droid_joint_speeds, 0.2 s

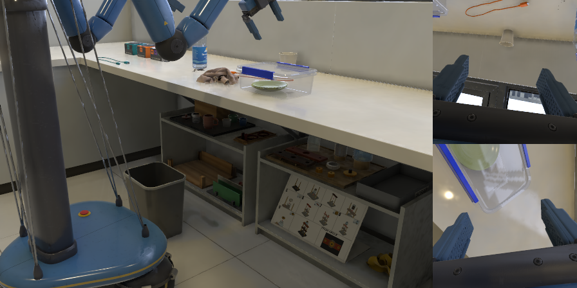R joints 20 17 125 0 -108 90, 542 -383 996, 53 -20 -83, 78 -29 56, 94. L joints -7 11 132 15 -89 -11, 568 100 1047, 75 -35 -56, 43 91 0, 94. Torso joints 622. Base. Camera -647 -1259 1091, 69 64 -33, 68 -73 0

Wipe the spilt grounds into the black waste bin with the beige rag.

[-0.08, 0.00, 0.06, -0.07, -0.04, 0.03, 0.00, 0.10, -0.03, 0.02, 0.10, 0.01, -0.04, 0.00, 0.000, 0.014, 0.040, 0.04]
